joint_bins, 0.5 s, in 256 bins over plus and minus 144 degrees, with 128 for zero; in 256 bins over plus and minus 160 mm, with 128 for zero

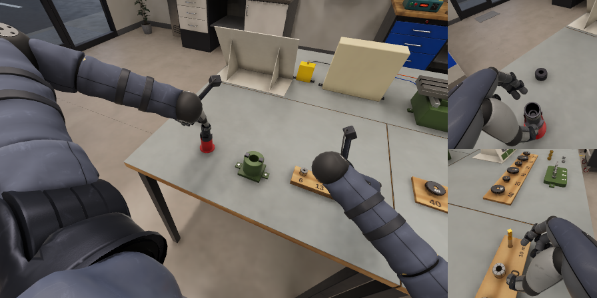R joints 54 6 -68 85 4 -114 143, 603 -39 943, 52 10 -85, 19 -98 0, 34, tips 15 13 124, 15 80 125, 6 44 74, -10 40 66, -22 39 60. L joints -39 108 17 123 40 -70 152, 493 449 1004, 46 -9 -88, -19 -98 0, 52, tips 15 -14 124, 24 -81 126, 6 -80 125, -10 -40 66, -21 -39 60. Torso joints 741. Base. Camera 112 50 1452, 53 43 -73, 62 -78 0

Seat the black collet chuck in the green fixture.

128 128 128 128 128 128 128 91 128 128 128 128 128 128 128 128 128 128 128 128 128 128 128 120 132 130 124 126 132 133 97 128 124 128 128 136 128 129 135 128 128 128 128 128 128 128 128 128 128 128
